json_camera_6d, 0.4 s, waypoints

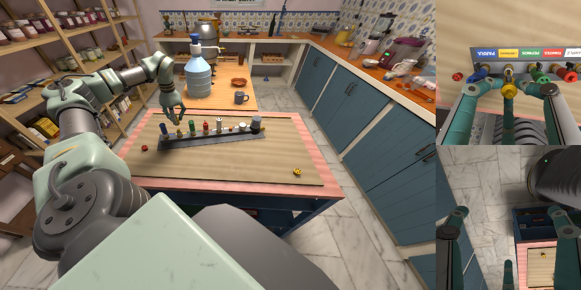R 531 230 202, 0 69 73, -78 -45 43, 142, tips 0 -82 147, 71 41 147, -71 41 147. L -201 -121 695, 0 69 73, 78 -45 43, 22, tips 0 20 146, 16 -9 146, -16 -9 146. Base. Head 39 46. Camera 574, 0 -69 -73
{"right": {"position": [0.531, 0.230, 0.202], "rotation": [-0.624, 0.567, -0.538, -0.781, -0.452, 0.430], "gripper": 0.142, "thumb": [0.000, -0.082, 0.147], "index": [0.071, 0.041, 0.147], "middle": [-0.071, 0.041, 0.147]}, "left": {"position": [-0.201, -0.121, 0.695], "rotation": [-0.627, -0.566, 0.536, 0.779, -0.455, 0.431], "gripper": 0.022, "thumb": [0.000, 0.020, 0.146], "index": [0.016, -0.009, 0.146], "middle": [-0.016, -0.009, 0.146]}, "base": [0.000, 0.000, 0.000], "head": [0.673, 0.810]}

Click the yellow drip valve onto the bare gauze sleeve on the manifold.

{"right": {"position": [0.531, 0.230, 0.203], "rotation": [-0.624, 0.567, -0.538, -0.782, -0.452, 0.430], "gripper": 0.142, "thumb": [0.000, -0.082, 0.147], "index": [0.071, 0.041, 0.147], "middle": [-0.071, 0.041, 0.147]}, "left": {"position": [-0.203, -0.105, 0.713], "rotation": [-0.613, -0.573, 0.544, 0.790, -0.444, 0.423], "gripper": 0.008, "thumb": [0.000, 0.010, 0.142], "index": [0.004, -0.001, 0.140], "middle": [-0.004, -0.002, 0.139]}, "base": [0.000, 0.000, 0.000], "head": [0.674, 0.810]}
